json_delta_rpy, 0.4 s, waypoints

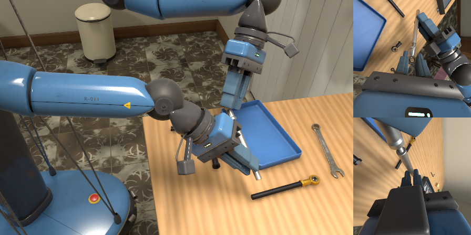R 654 79 106, 74 21 -63, 62 14 77, 11. L 574 170 168, 3 -61 -79, -28 -77 58, 23. Camera 715 -350 627, -34 64 -69, 88 47 0

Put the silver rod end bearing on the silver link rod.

{"right": {"position": {"x": -0.5, "y": 0.1, "z": 0.6}, "rotation": {"roll": 0.1, "pitch": 0.0, "yaw": 0.0}, "grip": 0.00}, "left": {"position": {"x": 1.7, "y": -2.0, "z": -0.4}, "rotation": {"roll": 1.7, "pitch": -1.7, "yaw": -0.8}, "grip": 0.00}}
